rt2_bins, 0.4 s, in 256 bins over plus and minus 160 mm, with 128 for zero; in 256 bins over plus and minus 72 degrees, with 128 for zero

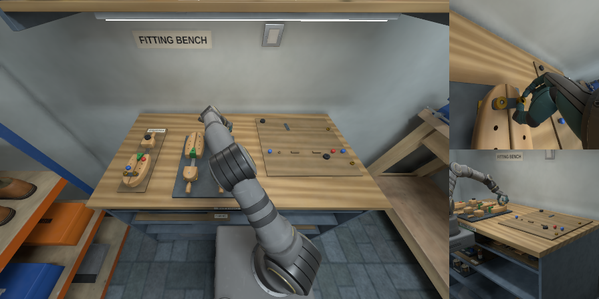R 591 152 65, 0 0 -100, 74 -67 0, 8, tips 14 24 91, 15 52 92, 5 38 53. Base. Head 0 49. Camera 17 160 622, 65 0 -76, 0 -100 0

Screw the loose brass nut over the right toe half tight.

0 128 129 127 129 129 209 216 128 127 128 128 130 128 128 128 129 128 128 128 128 128
